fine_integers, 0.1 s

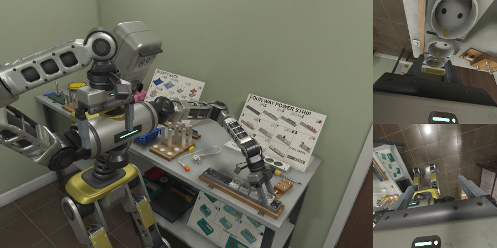R 282 -192 471, 0 0 -100, 0 -100 0, 110. L 508 370 52, 52 1 -86, -2 100 0, 52. Base. Camera 775 -522 793, -55 70 -45, 77 64 5
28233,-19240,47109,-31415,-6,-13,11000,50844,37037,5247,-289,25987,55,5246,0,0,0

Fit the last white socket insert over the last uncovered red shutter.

28233,-19216,47109,-31417,-6,-12,11000,50805,37121,5154,-279,26106,97,4246,12,-3,-1
